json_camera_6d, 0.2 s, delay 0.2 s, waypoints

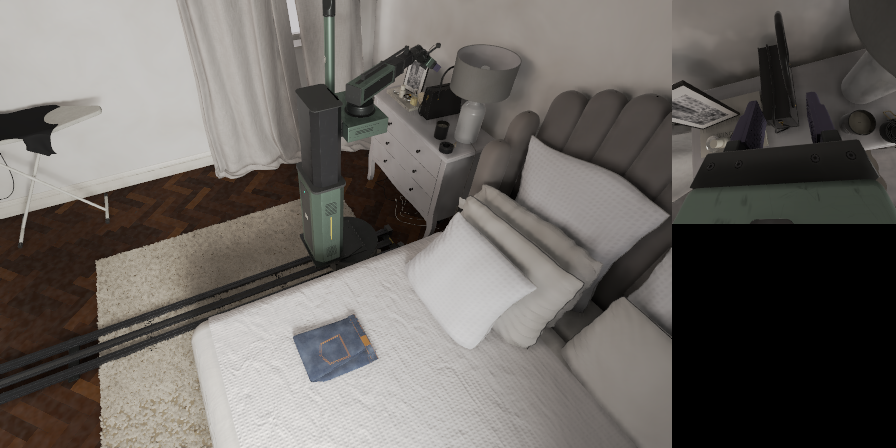R 610 -969 2322, 76 20 62, 34 68 -65, 52. Base. Camera 1756, 0 -69 -73
{"arm": {"position": [0.610, -0.969, 2.322], "rotation": [0.551, -0.704, -0.449, 0.343, 0.681, -0.647], "gripper": 0.052}, "base": [0.000, 0.000, 0.000]}

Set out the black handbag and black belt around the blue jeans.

{"arm": {"position": [0.610, -0.946, 2.347], "rotation": [0.538, -0.707, -0.460, 0.343, 0.682, -0.646], "gripper": 0.052}, "base": [0.000, 0.000, 0.000]}
